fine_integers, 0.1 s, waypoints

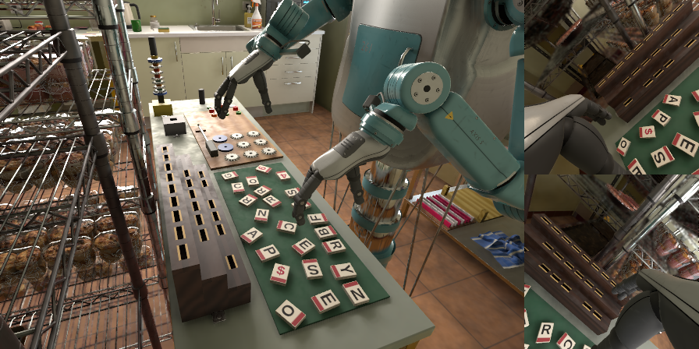R 398 -97 247, 0 0 -100, 100 0 0, 96, tips 15 -12 123, 21 106 124, 4 106 125. L 346 225 187, -5 0 -100, -100 0 5, 96, tips 15 12 123, 21 -106 124, 4 -106 125. Base. Camera 597 563 501, -30 -79 -53, -94 33 3
39825,-9708,24657,-22207,-22204,13,9600,1501,-1201,12308,2122,10562,12426,403,10632,12533,34573,22489,18672,21972,-21965,-590,9600,1513,1198,12309,2122,-10566,12424,411,-10620,12530,0,0,0

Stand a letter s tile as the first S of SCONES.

39827,-9709,22657,-22215,-22213,3,9600,1500,-1198,12309,2123,10560,12426,403,10630,12534,34658,22502,16372,22214,-22215,0,9600,1513,1198,12309,2122,-10566,12424,411,-10620,12530,-47,-27,0
